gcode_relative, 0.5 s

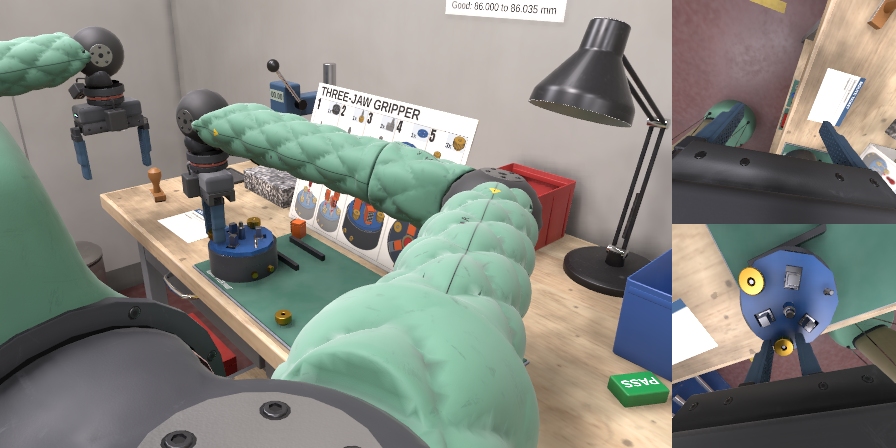R 597 400 82, 0 0 -100, -38 -93 0, 31. L 564 628 169, 1 0 -100, 98 -19 1, 105. Camera 11 -320 508, 72 55 -41, 61 -80 0

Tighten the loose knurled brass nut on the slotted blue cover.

T1 G91 G1 X0.1 Y0.4 Z-0.2 A-0.1 B0.2 C59.0 S31.3
T2 G91 G1 X0.1 Y0.0 Z0.0
